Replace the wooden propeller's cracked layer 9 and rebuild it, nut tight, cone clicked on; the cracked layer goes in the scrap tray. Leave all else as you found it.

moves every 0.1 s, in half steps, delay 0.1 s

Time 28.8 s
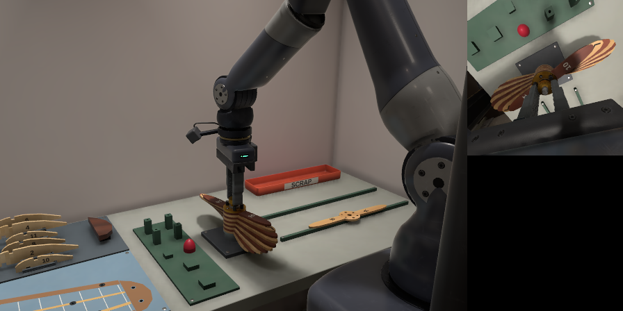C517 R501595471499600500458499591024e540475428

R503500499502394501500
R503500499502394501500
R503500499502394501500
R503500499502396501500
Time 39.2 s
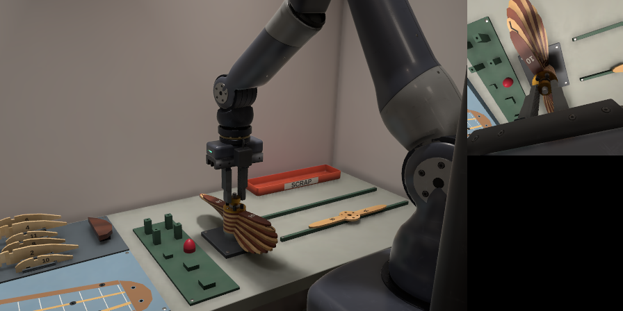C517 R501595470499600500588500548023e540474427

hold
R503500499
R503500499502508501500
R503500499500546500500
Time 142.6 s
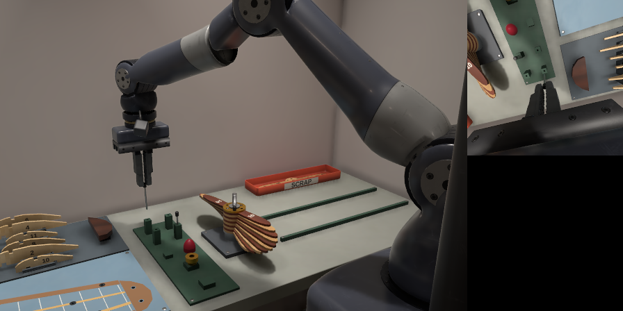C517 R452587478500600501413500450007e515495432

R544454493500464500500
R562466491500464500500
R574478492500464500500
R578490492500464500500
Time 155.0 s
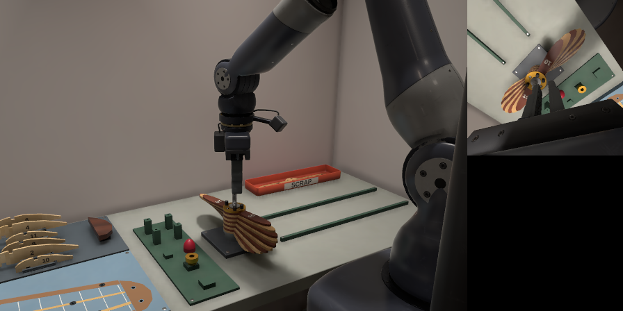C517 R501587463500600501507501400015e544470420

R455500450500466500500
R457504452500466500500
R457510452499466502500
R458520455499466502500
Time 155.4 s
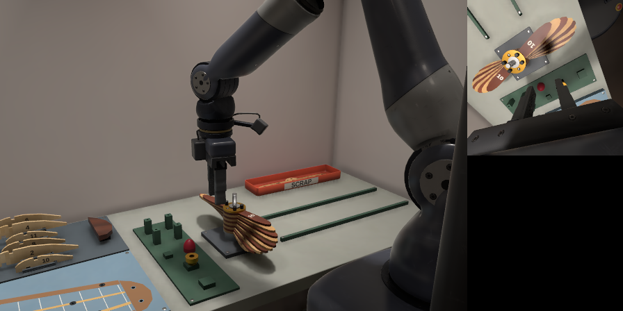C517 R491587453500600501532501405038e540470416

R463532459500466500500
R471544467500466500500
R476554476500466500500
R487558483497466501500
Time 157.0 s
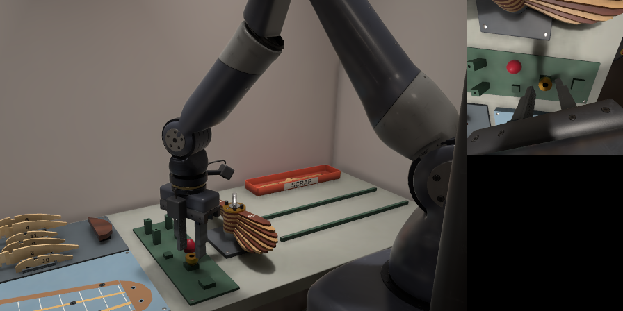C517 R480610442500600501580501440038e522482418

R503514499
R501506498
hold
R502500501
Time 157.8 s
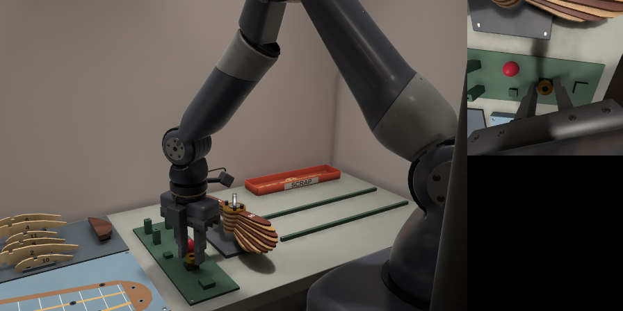C517 R480613442500600501580500440027e520483419

hold
hold
R503482499500488500493
R503466499500476500504
R500456500500470500500
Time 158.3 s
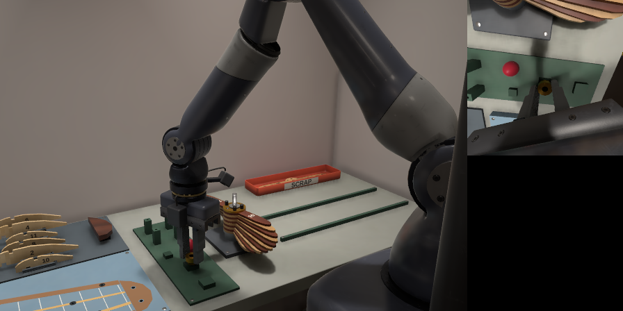C517 R480613441500600501580500440025e520483419

R502452501500468500500
R502444501500468500500
R504440501500470500500
R505440504500468500500
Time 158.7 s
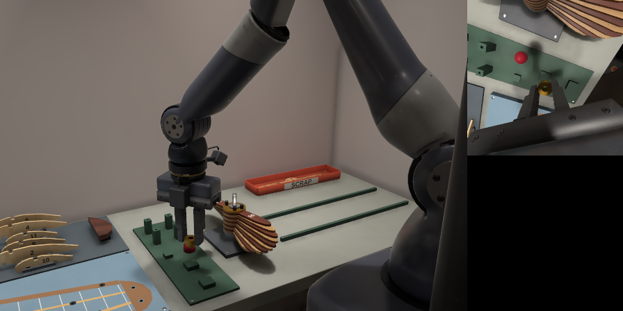C517 R480602441500600501593500463025e526477416

R511440512500466500500
R521442526498464499500
R531450541498464499500
R539466555500464500500
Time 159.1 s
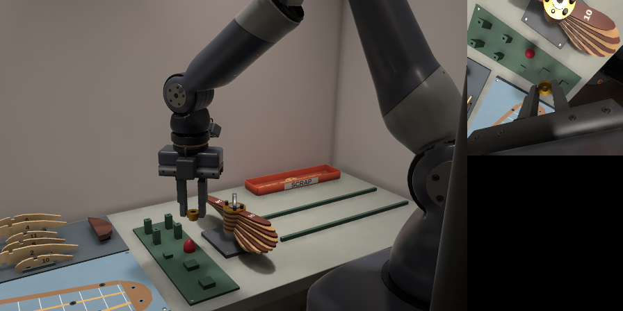C517 R482589444500600500599500487025e534472413

R546480561502466501500
R547490561500466500500
R549496564500464500500
R545500563500464500500
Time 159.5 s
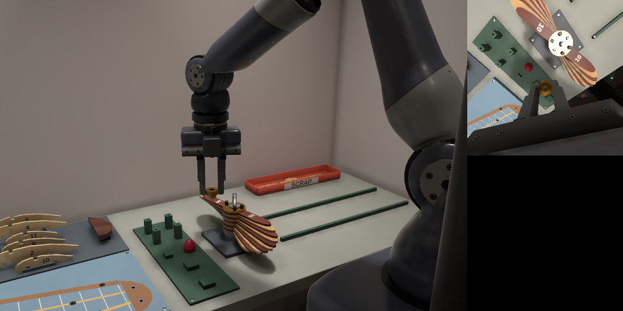C517 R491584457500600500599500513025e541470417

R542504558502464501500
R536512545502464501500
R524520529500466500500
R511514512500480500500
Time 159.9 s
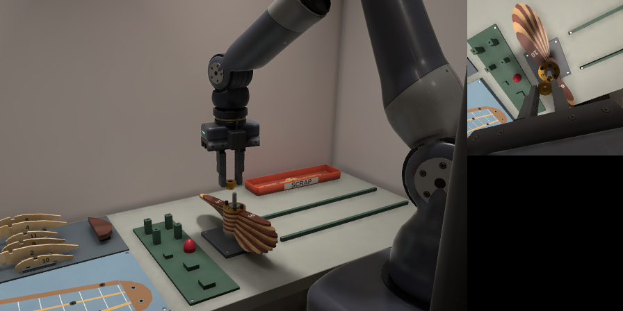C517 R499585468500600500593500536025e543471422

hold
R502500501
hold
hold
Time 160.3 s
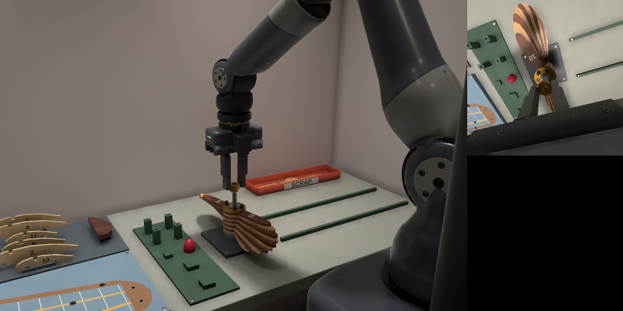C517 R501588471500600500588500548025e543472424

R503502499
R503504499
R503508499500498500500
R503510499
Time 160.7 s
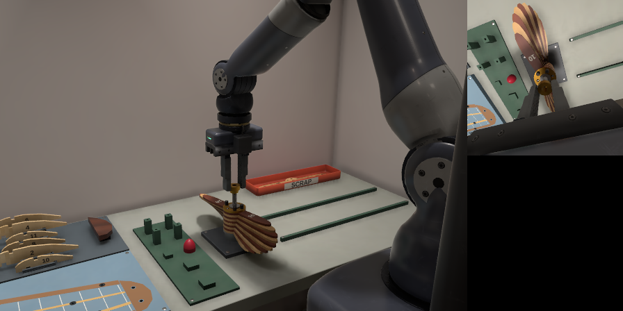C517 R501588471500600500588500548025e543472425

R501510498
R501510498
R502510501
R502510501
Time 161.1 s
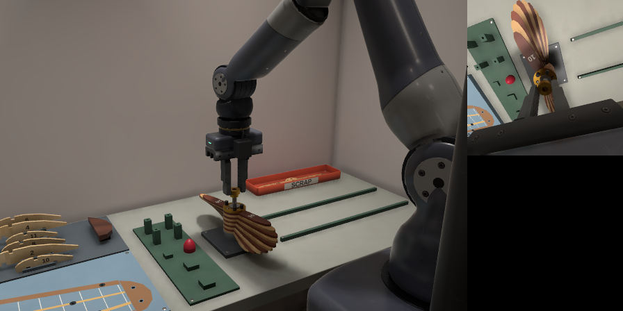C517 R501591470500600500588500548025e542473425

R503510499
R501510498
R500510500
R502508501
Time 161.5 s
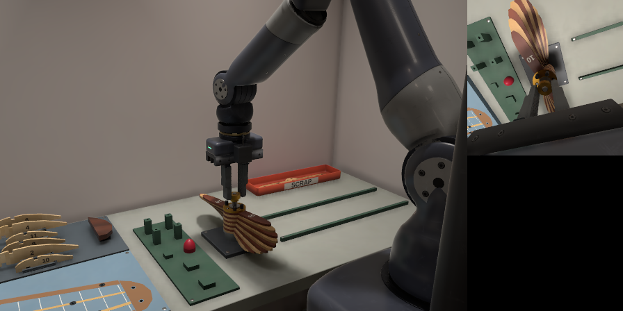C517 R501593470500600500588500548025e541474427

R502504501
hold
hold
R500500500500546500500
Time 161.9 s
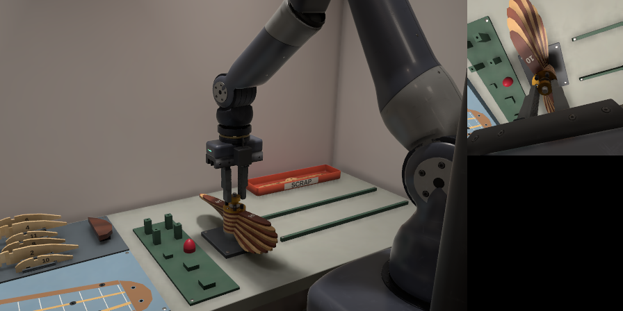C517 R501594470500600500588500548025e540474427

R500502500500592500500
R500502500500612500500
R500502500500614500500
R502502501500612500500
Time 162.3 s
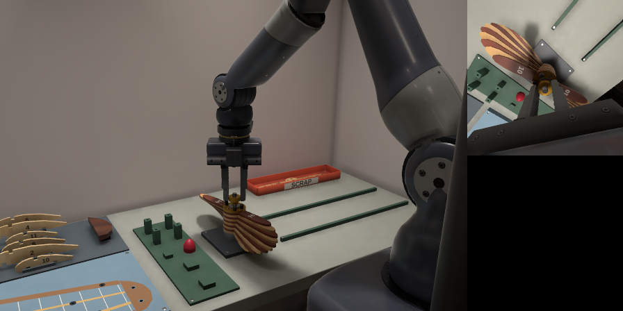C517 R501595470500600500600500497025e540474427

R502502501500612500500
R502502501500612500500
R503502499500612500500
R503502499500612500500
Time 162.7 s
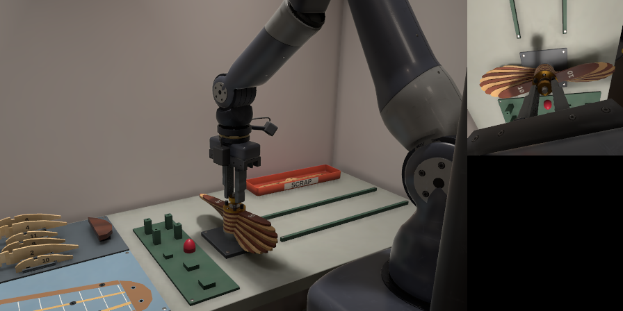C517 R501595470500600500557500418025e540474427

R503502499500612500500
R503502499500614500500
R503502499500610500500
R503502499500612500500
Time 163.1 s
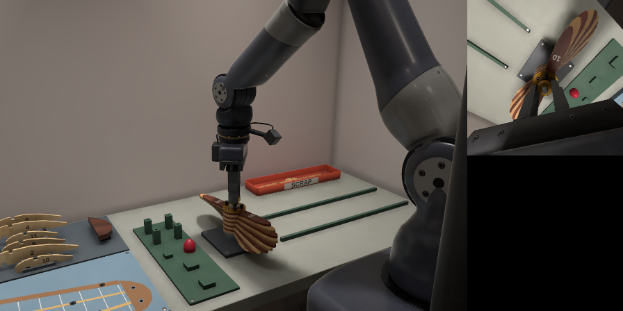C517 R501595471500600501478501403025e540474427

R503502499500612500500
R503502499500612500500
R503502499500610500500
R503502499500612500500
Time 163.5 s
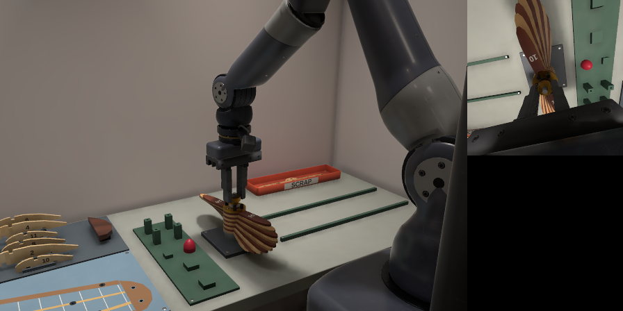C517 R501595471500600501413501450025e540474427

R501502498500612500500
R501502498500612500500
R501502498499610502500
R501502498499612502500
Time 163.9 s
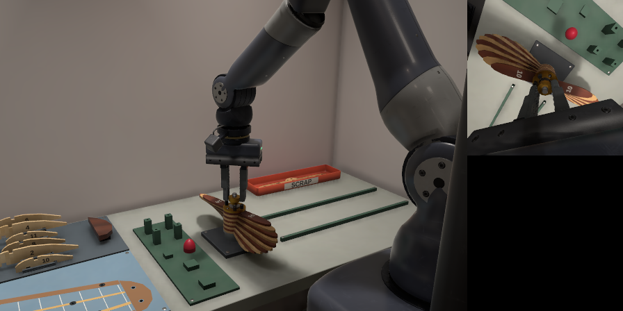C517 R501595471500600501405500530025e540475427

R501502498500612500500
R501502498500612500500
R501502498499612502500
R501502498499614502500
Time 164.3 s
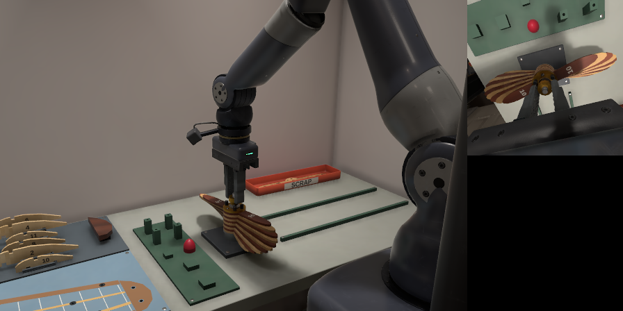C517 R501595471500600500457500590025e540475427

R501502498500614500500
R501502498500614500500
R501502498500602500500
R501502498500566500500
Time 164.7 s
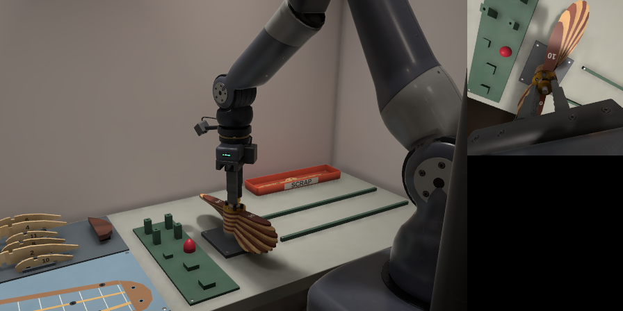C517 R501595470500600500538500593025e540475427

hold
hold
hold
R502498501
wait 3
R500500500500500500510
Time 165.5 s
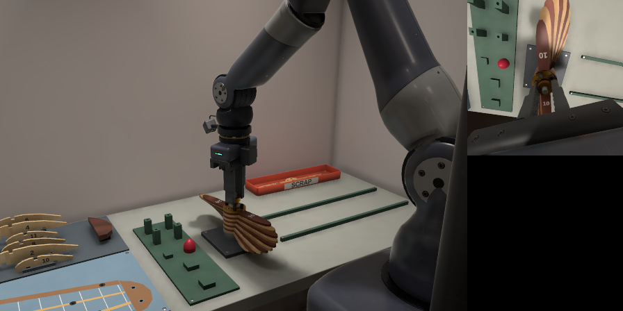C517 R501595470500600500555500584025e540475427

hold
R503500499
hold
R503498499500484500500
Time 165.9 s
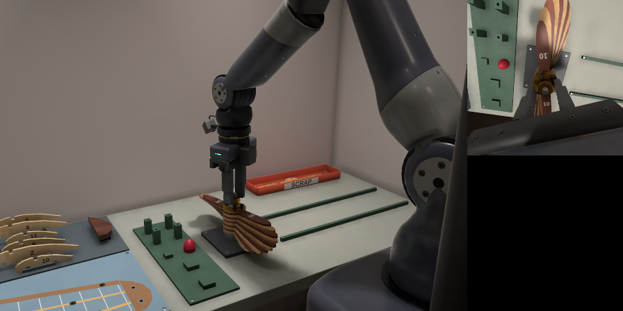C517 R501595470500600500555500584035e540475427

R500500500500442500500
R500500500500406500500
R501500498500390500500
R503498499500390500500
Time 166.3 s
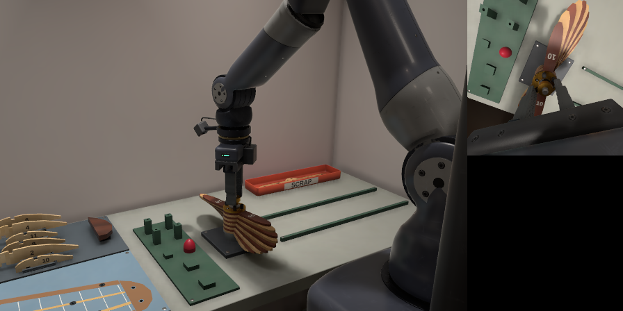C517 R501595470501600500529500596035e540475427

R503498499499390502500
R503498499499390502500
R502500501500388500500
R502500501500388500500
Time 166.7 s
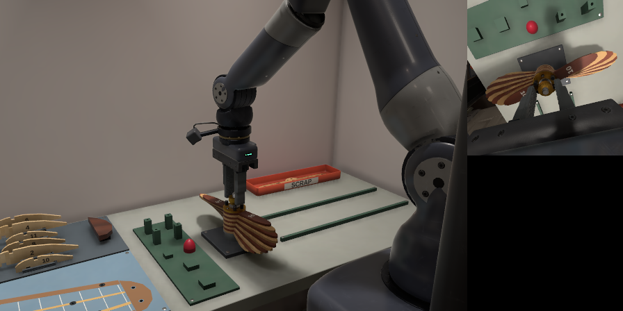C517 R501595470500600500442500581035e540475427

R501498498500390500500
R503498499500390500500
R503498499500388500500
R502500501500390500500
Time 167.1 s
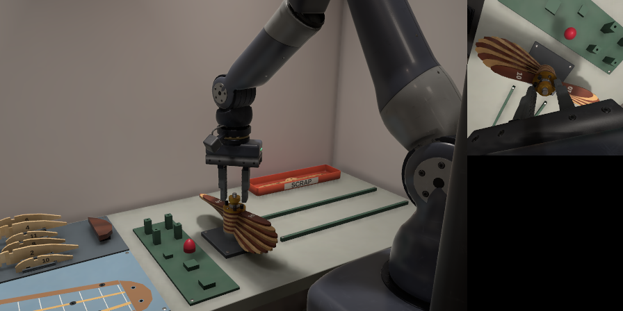C517 R501595470500600500403500522035e540475427

R502498501500388500500
R502498501500386500500
R503498499500388500500
R501500498500390500500
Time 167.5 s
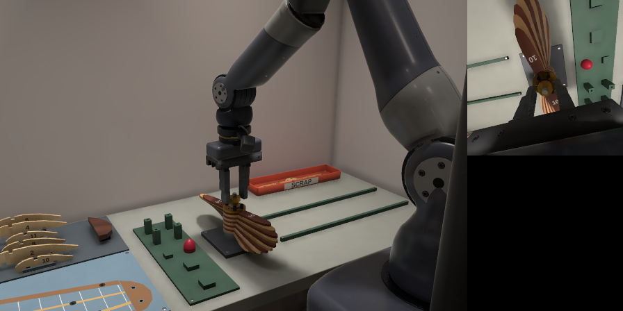C517 R501595470500600500418500443035e540475427

R501500498500390500500
R502498501500392500500
R502498501500390500500
R502498501500390500500
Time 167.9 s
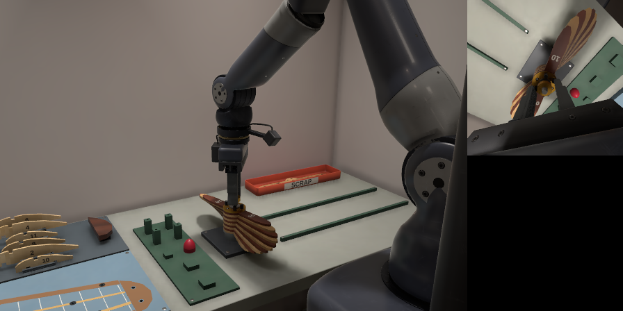C517 R501595470500600500495500400035e540475427

R503498499500388500500
R503498499500390500500
R501500498500388500500
R500500500500388500500
